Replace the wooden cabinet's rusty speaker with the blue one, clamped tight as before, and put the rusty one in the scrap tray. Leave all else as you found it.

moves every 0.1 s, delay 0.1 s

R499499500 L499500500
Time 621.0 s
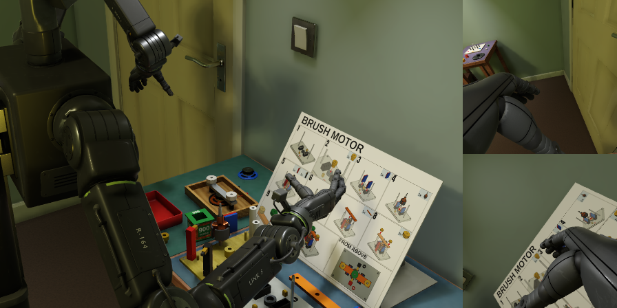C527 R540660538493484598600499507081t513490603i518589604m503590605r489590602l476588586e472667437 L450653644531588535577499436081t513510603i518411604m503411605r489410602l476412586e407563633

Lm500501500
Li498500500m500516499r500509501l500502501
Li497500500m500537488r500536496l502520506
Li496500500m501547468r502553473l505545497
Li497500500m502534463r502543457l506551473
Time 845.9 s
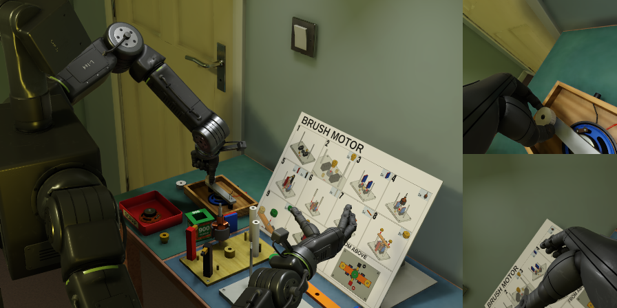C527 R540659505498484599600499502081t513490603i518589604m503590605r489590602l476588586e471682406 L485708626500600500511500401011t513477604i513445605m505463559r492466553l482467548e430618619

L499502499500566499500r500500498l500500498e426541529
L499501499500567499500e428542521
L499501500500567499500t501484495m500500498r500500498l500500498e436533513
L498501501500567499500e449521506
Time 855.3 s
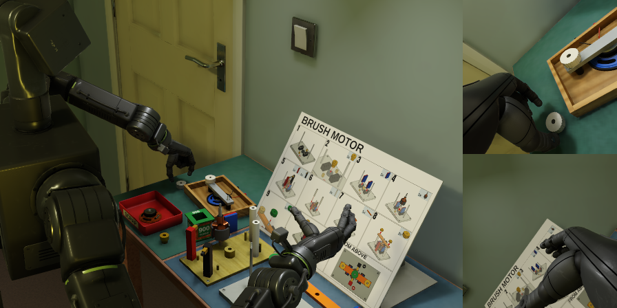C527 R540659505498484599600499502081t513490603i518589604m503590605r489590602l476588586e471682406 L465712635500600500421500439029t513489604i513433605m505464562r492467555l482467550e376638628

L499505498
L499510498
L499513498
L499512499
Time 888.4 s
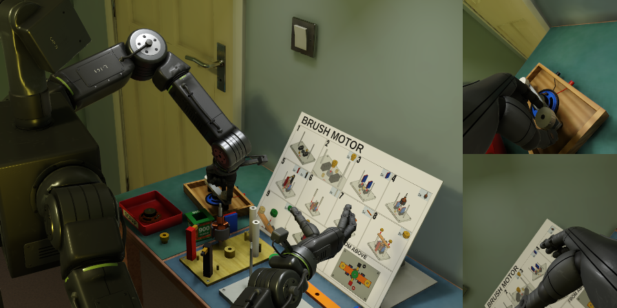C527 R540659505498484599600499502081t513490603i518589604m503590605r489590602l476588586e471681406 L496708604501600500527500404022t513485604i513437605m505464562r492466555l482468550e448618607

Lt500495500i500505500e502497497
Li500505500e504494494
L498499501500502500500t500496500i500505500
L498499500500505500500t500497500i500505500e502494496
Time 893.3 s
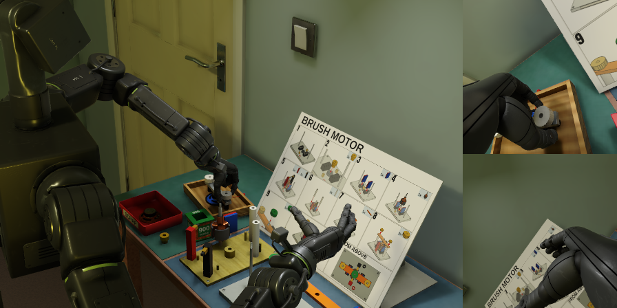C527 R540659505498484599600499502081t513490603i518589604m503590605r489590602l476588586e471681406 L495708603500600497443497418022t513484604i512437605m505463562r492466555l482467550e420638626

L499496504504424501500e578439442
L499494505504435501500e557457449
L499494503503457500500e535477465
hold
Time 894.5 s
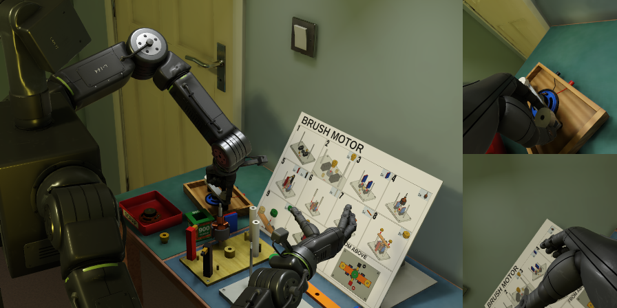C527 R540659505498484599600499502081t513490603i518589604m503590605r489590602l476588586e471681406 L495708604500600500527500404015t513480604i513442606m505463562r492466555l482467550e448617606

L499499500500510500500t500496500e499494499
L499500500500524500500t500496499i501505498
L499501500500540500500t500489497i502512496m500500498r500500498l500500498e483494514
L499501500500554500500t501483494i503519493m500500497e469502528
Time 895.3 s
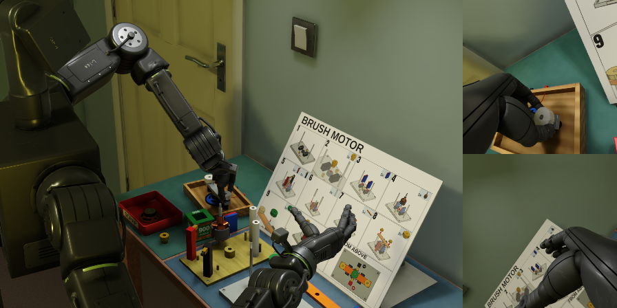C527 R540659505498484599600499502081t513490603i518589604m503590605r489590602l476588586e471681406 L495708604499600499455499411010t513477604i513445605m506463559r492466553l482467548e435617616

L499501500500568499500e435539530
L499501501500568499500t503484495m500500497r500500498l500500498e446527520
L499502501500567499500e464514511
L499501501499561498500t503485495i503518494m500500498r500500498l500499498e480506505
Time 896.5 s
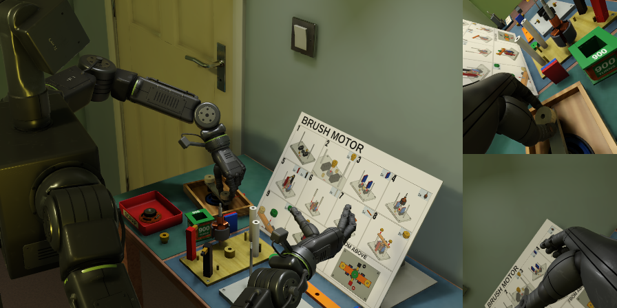C527 R540659505498484599600499502081t513490603i518589604m503590605r489590602l476588586e471682406 L496708604499600503445497583011t515477604i513446605m506462553r492465547l482465543e414640627

L500500499497537499500
L500500498498519500500
L500500499499507500500
Lt497482495
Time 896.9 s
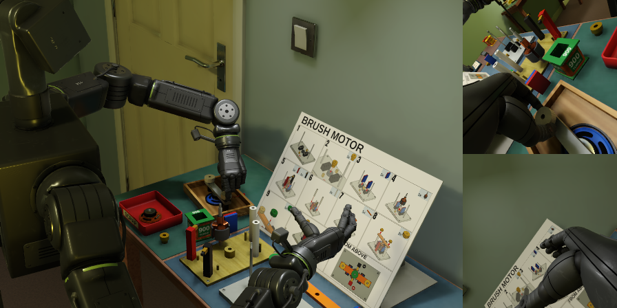C527 R540659505498484599600499502081t513490603i518589604m503590605r489590602l476588586e471681406 L496708604500600500483500599011t515478604i513446605m506462553r491464547l482465543e424643624

L500501499
Lt498486496i502514496
L499499500t500495499i501505499
L499498500500499500500t501500500i500499500
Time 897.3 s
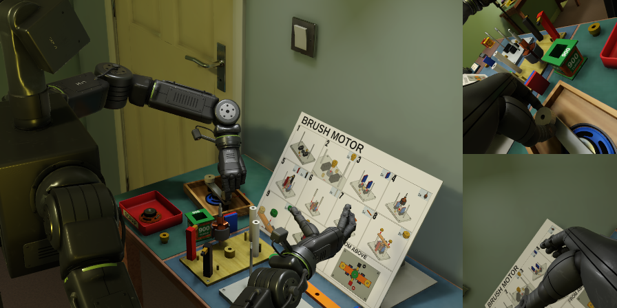C527 R540659505498484599600499502081t513490603i518589604m503590605r489590602l476588586e471681406 L496708604500600500484500599012t514478604i513446605m506462553r491464547l482465543e425643623

L499498500500497500500t501501500i500499500
L499498500500492500500t501502500i500499500
L498499500500478500500t500502500i500498500e485494507
L498499500500462500500t500505500i500494500m500500501r500501501l500501501
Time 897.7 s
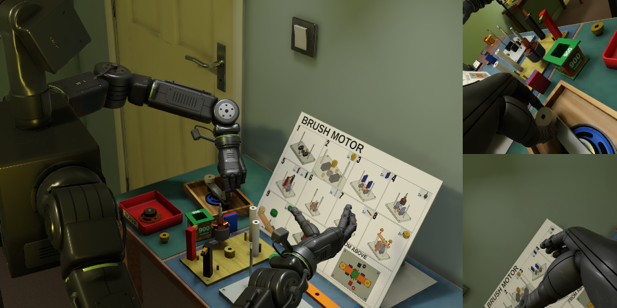C527 R540659505498484599600499502081t513490603i518589604m503590605r489590602l476588586e471681406 L496708604500600500481500598015t515480604i513444605m506462553r491464547l482465543e424643624

L498499500500446500500t499504500i500494500m500501505r500502503l500500502
L498500500500436500500t498503500r500501505l500501503e464481512
L499499499499436499500m500500505l501502503
L499498498499442498500m500500505r500500502l501502504
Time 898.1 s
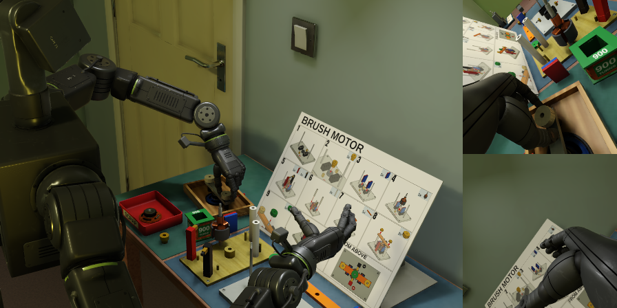C527 R540659505498484599600499502081t513490603i518589604m503590605r489590602l476588586e470681406 L496708605498600502429497570021t514484604i513437605m506463557r491466551l481466545e414639627

L499498497498447498500r500500502e486485504
L499498497498447498500t499500500m499501503l500500503
L499498498499445498500r500500502
L501498499500439498500m500500501r500500502
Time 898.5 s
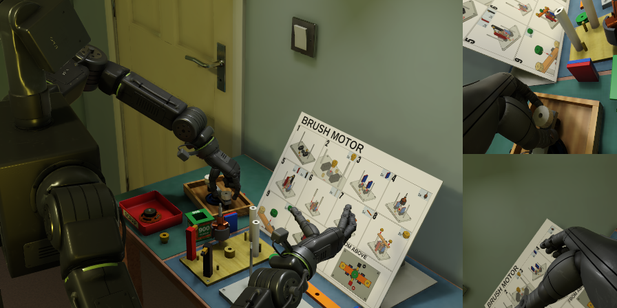C527 R540660505498484599600499502081t513490603i518589604m503590605r489590602l476588586e471681406 L495708604498600501403498525022t513484604i513437605m505463562r491466553l482467549e408633629

L502497501501433497500
L502497501501428497500
L502497501501425498500e546508487
L501499499501424499500e564484479
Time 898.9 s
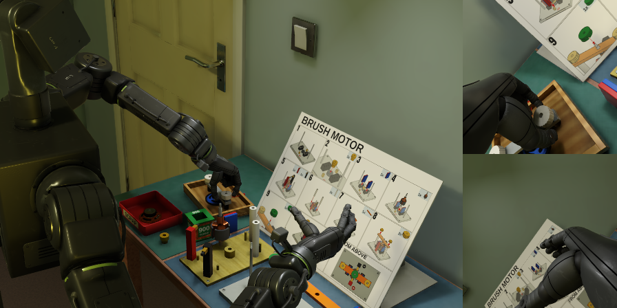C527 R540659505498484599600499502081t513490603i518589604m503590605r489590602l476588586e471681406 L495708604499600499415498448022t513484604i513437605m505463563r491466555l482467550e411639628

Re501499500 L500499499502425500500e581451465
L499498501503424501500e585435451
L498496504504424501500e577438443
L499493505504435501500e557456449
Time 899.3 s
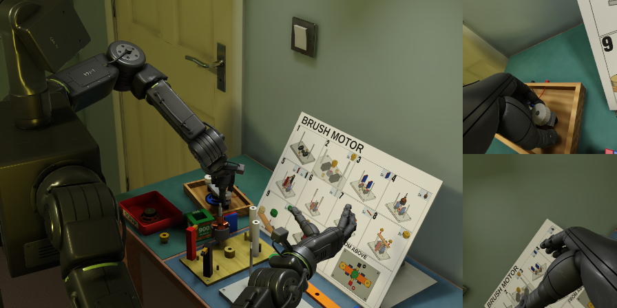C527 R540659505498484599600499501081t513490603i518589604m503590605r489590602l476588586e471681406 L496709603500600497480497402022t513484604i513437605m505463563r491466555l482467550e433629620

L499493504503457500500e535476465
L499495502e517490482
hold
hold
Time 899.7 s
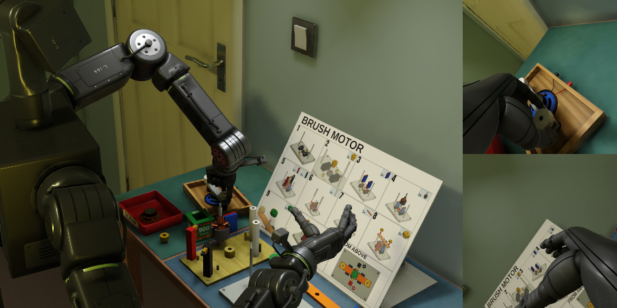C527 R540659505498484599600499502081t513490603i518589604m503590605r489590602l476588586e471681406 L495708604501600500525500403022t513484604i513437605m505463563r491466555l482467550e447618607

hold
L498500499t500497500i500503500
L496500499500501500500t500495500i500505500e502497497
Lt500495500i500505500e503494495
L497499500500502500500t500496500i500505500
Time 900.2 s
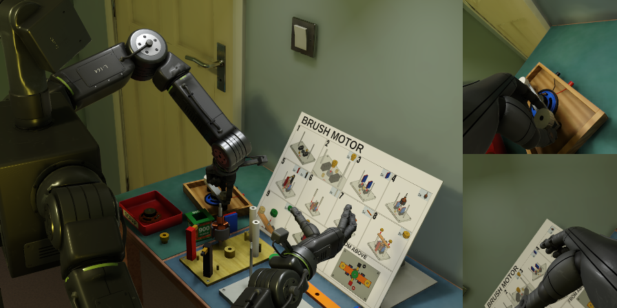C527 R540659505498484599600499502081t513490603i518589604m503590605r489590602l476588586e471681406 L495708604500600500527500404020t513483604i513438605m505463563r491466555l482467550e448618607

L498499500500505500500t500496500i500505500e502494496
L499499500500510500500t500498500i500502500e499494499
L499500500500524500500t500494498i501507498m500500499l501500499
L500501500500540500500t501486496i502514496m500500497r500500497l501500498
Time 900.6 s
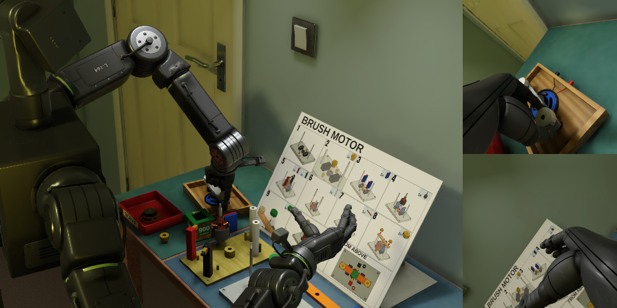C527 R540659505498484599600499502081t513490603i518589604m503590605r489590602l476588586e471681406 L495708604500600500522500403013t513479605i513443606m506463563r491466555l482467550e448615605

L499501500500554500500t501482494i503519493e470502527
L500502499499562500500m500500497l501500498e454516541
L500502499499566500500t502481495i503518494m500500497r500500498l501500498e440531549
L500501499499568500500t502482495r500500498e431540548
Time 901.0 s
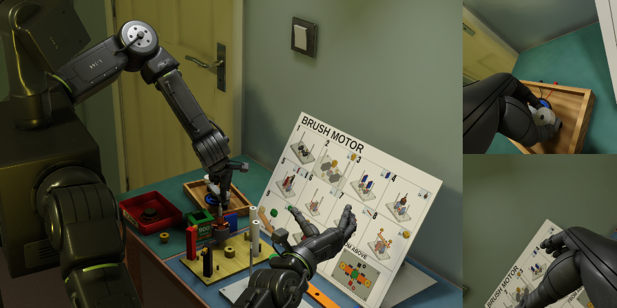C527 R540659505498484599600499502081t513490603i518589604m503590605r489590602l476588586e471681406 L495708604500600500472500404010t513477604i513445605m506463559r491466553l483467548e440615612

L500501500500568499500m500500497r500500498l500500498e430542540
L500501500500568499500r500500498l500500498e434540530
L499502501500566498500e448527519
L499502501500564498500m500500498r500499498l500499498e463516511
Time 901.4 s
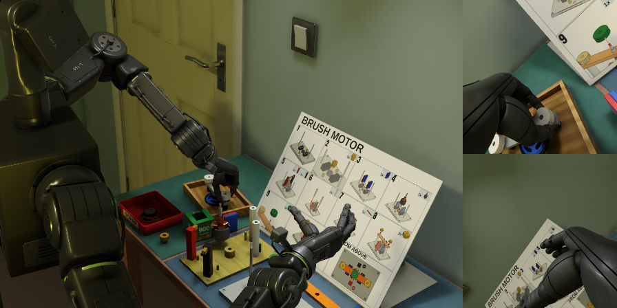C527 R540659505498484599600499502081t513490603i518589604m503590605r489590602l476588586e471681406 L495708603498600499414498449010t512477604i513445605m506463556r492466550l482467545e419627626

L500501501500558498500e479507505
L501501501499552498500e488511503
L502501501499548498500t503482494m500499498r500499499l500499499e496515502
Re501500501 L502501501499547499500e500524500
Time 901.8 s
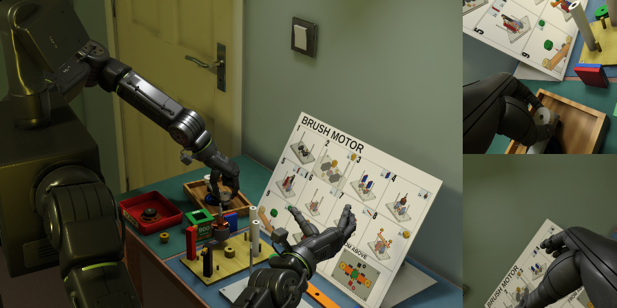C527 R540660505498484599600499502081t513490603i518589604m503590605r489590602l476588586e471681406 L495708603498600501401498514010t512477604i513445605m506463554r492465548l482466544e410631629

L502502501499550499500
L502501500498557500500
L502501499497563500500
L501501499497567500500t497482494r500499499e544519485
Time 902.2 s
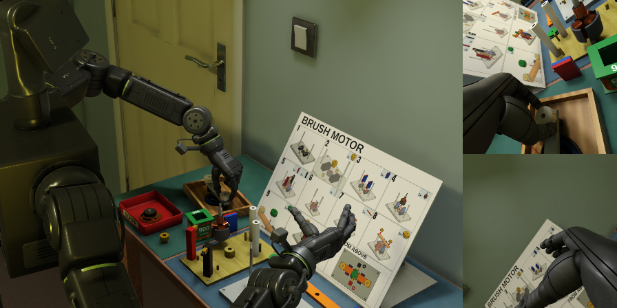C527 R540659505498484599600499502081t513490603i518589604m503590605r489590602l476588586e471681406 L495708604499600503422497563011t516477604i513445605m506462552r492465548l482465543e411638628

L501501498497561499500
L501501498497542499500
hold
hold
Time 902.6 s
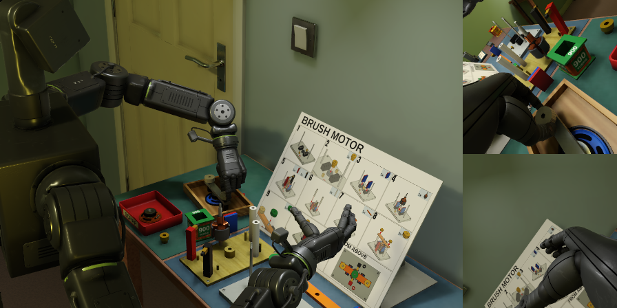C527 R540659505498484599600499502081t513490603i518589604m503590605r489590602l476588586e471681406 L496708604500600501477499597011t516477604i513445605m506462552r492464547l482465543e423643624

hold
hold
L499500499t498484495i502516495
L498498500500499501500t499493498i501507498
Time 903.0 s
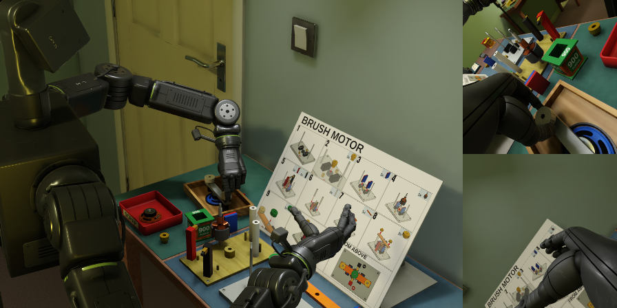C527 R540659505498484599600499502081t513490603i518589604m503590605r489590602l476588586e471681406 L496708604501600500484500599011t514477604i513445605m506462552r492464547l482465543e425643623

L498498500500497501500t500501500i500499500
L499499500500492500500e495496503
L499499499500478500500t500502500i500499500
L499499499500462500500t500502500i500498500
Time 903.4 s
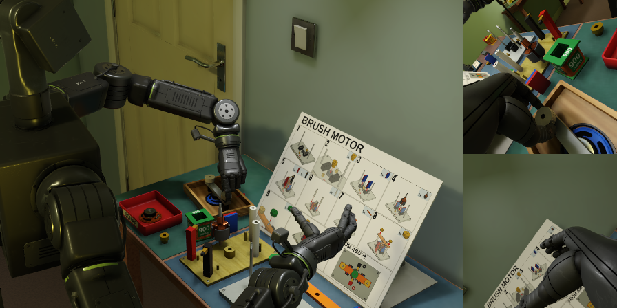C527 R540660505498484599600499502081t513490603i518589604m503590605r489590602l476588586e471681406 L496708604500600500480500598014t514479604i513443605m506462552r492464547l482465543e424643624

L498499500500446500500t500504500i500496500e464487513
L498499500500436500500t499505500i500495500m500501504r500500501l501502502
L498498500499436499500m500502506r500502505l500502504
L499498498499441498500m500501507r500501504
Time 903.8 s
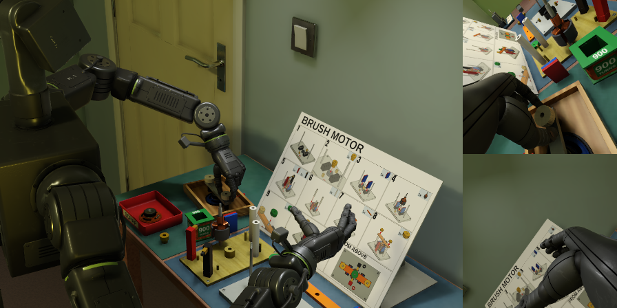C527 R540659505498484599600499502081t513490603i518589604m503590605r489590602l476588586e471681406 L495709605498600502429497571020t514483604i513439605m506463555r492464548l482466544e414639627

L499498497498447498500i500499500m500500505r500501505
Re502500501 L499499496499447498500m499499504r500501504l500500501e491498502
L499499497499445498500l501500501
L500498499500439498500l501500501
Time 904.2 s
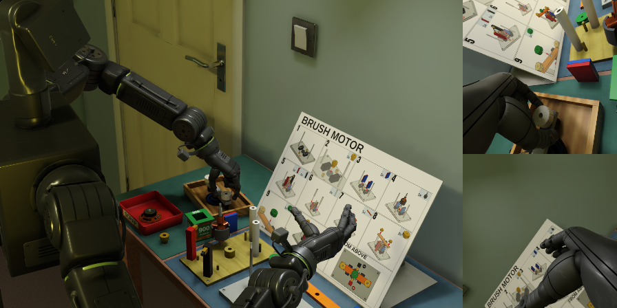C527 R540659505498484599600499502081t513490603i518589604m503590605r489590602l476588586e471681406 L495709604497600500402497518022t513485604i513437605m505463561r492466554l482467547e408633629

L502496502501433497500t499500500r500500501l500500501
L503496502501428497500l500500502e531516492
L502497501501425498500e547505487
L501499499501425499500e565482479
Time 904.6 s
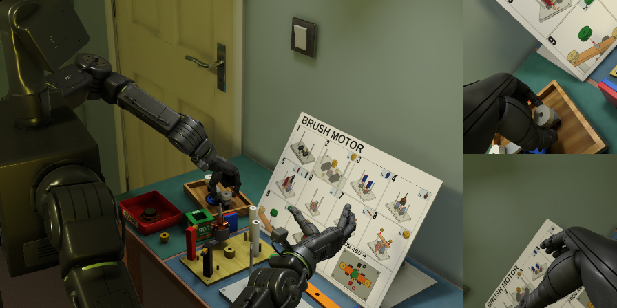C527 R540659505498484599600499502081t513490603i518589604m503590605r489590602l476588586e471681406 L495708604499600499415498448022t513485604i513437605m505463562r492466555l482467549e411639628

Re500501500 L500499498502425500500l500500501e580452465
L499498501503425501500e585437451
L498495504504424501500e577438443
L499494505504435501500e558458449
